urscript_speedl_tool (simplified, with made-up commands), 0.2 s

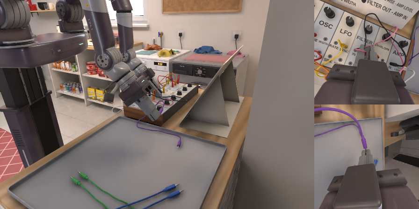R -17 301 572, 59 78 -18, 69 -61 -39, 2. L -5 353 896, 61 76 -22, -33 -1 -94, 16. Base. Camera 1286, -1 42 91, 100 3 0

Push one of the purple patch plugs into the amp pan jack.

right: speedl(in_tool([-0.002, -0.102, -0.159, -0.80, 0.75, 0.40]), a=5)
right: rq_move(255)
left: speedl(in_tool([-0.001, -0.003, -0.003, 0.00, 0.00, 0.00]), a=5)
left: rq_move(251)
set_base([0.000, 0.000, 0.00])
